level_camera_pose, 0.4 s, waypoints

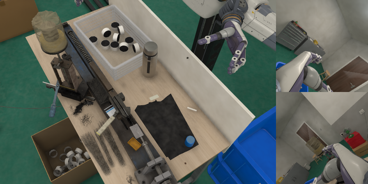R -201 742 980, 25 9 -96, -96 -8 -26, 96, tips 15 -12 123, 21 106 124, 4 106 125, -13 107 122, -28 104 102. L 234 554 496, -79 5 -61, -61 4 79, 96, tips 15 12 123, 21 -106 124, 4 -106 125, -13 -107 122, -28 -104 102. Camera 1163, 1 84 55, 100 -1 0
R450685495525509404404492474096t500500500i500500500m500500500r500500500l500500500 L559638374421505439439504579096t500500500i500500500m500500500r500500500l500500500

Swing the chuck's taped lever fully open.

R450676495 L558629374
